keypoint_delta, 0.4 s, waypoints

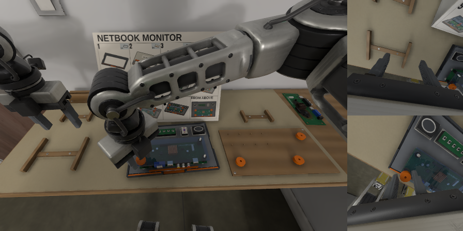R -87 336 160, 0 100 0, 66 0 75, 32. L -305 291 240, 0 100 0, 100 0 8, 70. Base. Head 4 47. Camera 1255, 0 73 68, 100 0 0

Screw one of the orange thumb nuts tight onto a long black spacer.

R501500500529501520468501481 L500500500 B500500500
